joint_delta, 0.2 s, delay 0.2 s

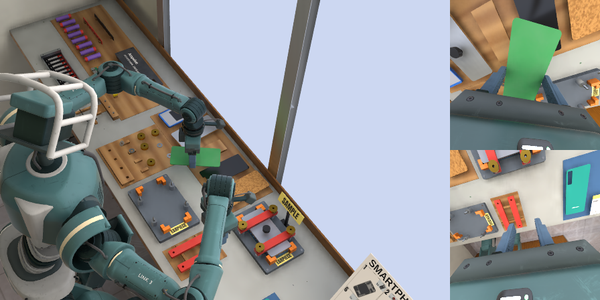R joints 124 73 -104 121 -72 101 -130, 353 -311 181, 1 -1 -100, -2 -100 1, 40. L joints 87 18 -85 85 86 -94 32, 489 38 68, 1 0 -100, -57 -82 -1, 75. Torso joints 368. Base. Camera -154 -991 1545, 39 51 -77, 84 -55 5

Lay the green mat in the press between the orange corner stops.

L498468491676516498368497 B500500500
